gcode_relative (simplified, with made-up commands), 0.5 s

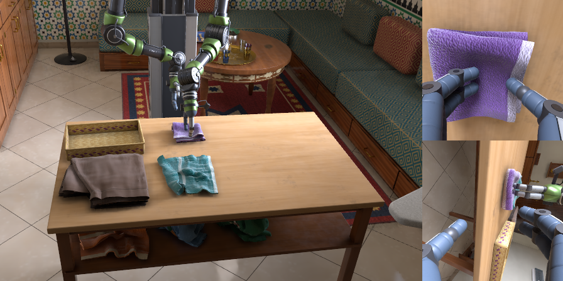R 231 -14 45, 93 -1 -36, 35 20 91, 69, tips 0 -44 146, 12 43 147, -12 43 147. L 503 1 36, -1 -1 -100, 100 0 -1, 36, tips 0 27 146, 12 -26 146, -12 -26 147. Base. Camera 2204 -292 1036, -83 19 -52, 19 98 5

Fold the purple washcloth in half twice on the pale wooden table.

T1 G91 G1 X-1.2 Y8.6 Z-6.5 A8.2 B-3.5 C-2.8 S69.6
T2 G91 G1 X0.2 Y-0.8 Z-6.0 A0.2 B-0.4 C-0.5 S35.8
